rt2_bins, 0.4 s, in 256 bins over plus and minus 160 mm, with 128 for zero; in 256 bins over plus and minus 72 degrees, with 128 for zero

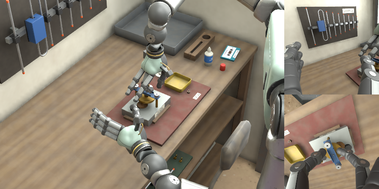R 490 -164 150, 0 0 -100, 66 75 0, 22, tips 0 -21 145, 23 103 129, 0 19 147, -23 103 129. L 577 72 225, 66 -74 14, -70 -67 -24, 126, tips 0 76 145, 23 -74 147, 0 -74 147, -23 -74 147. Base. Camera 278 1133 1249, 15 -74 -65, -98 -18 -1

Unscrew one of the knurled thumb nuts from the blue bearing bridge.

0 122 121 101 129 128 104 210 128 128 128 128 128 128 128 128 128 128 128 128 128 128 128 128 128 128 0 128 128 128 128 128 128 128 128 128 128 128 128 128 128 128
